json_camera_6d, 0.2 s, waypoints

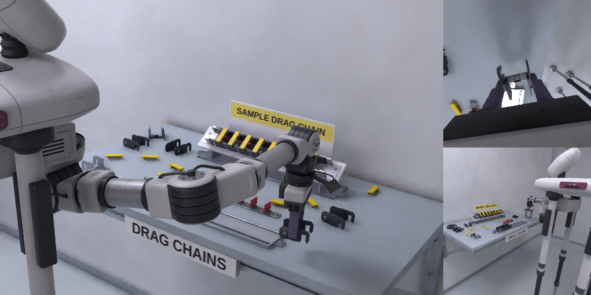R 180 193 1573, -3 93 37, -31 35 -89, 53. Base. Camera 1674, 4 -93 -37
{"arm": {"position": [0.180, 0.193, 1.573], "rotation": [0.950, 0.140, -0.279, -0.311, 0.346, -0.885], "gripper": 0.053}, "base": [0.000, 0.000, 0.000]}

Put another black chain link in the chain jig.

{"arm": {"position": [0.145, 0.174, 1.595], "rotation": [0.998, 0.015, 0.060, 0.050, 0.371, -0.927], "gripper": 0.042}, "base": [0.000, 0.000, 0.000]}
